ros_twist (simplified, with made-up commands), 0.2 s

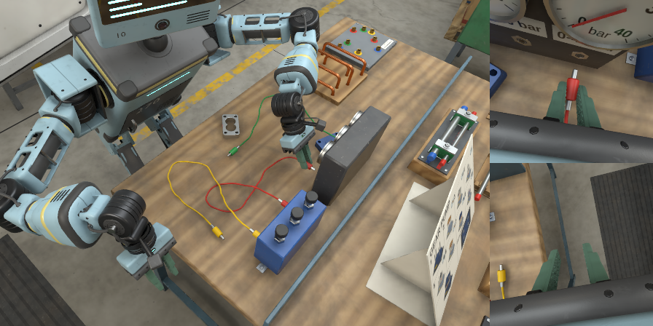R 608 -374 125, 42 3 -91, 7 -100 0, 34. L 611 172 59, 52 3 -85, 7 -100 1, 16. Base. Camera 899 -490 928, -38 48 -79, 72 69 6

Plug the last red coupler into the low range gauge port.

right_twist: {linear: {x: 0.000, y: 0.000, z: 0.000}, angular: {x: 0.00, y: 0.00, z: 0.00}}
right_gripper: {position: 0.034}
left_twist: {linear: {x: 0.003, y: 0.002, z: 0.001}, angular: {x: -0.02, y: 0.00, z: -0.03}}
left_gripper: {position: 0.000}
cmd_vel: {linear: {x: 0.000, y: 0.000}, angular: {z: 0.00}}
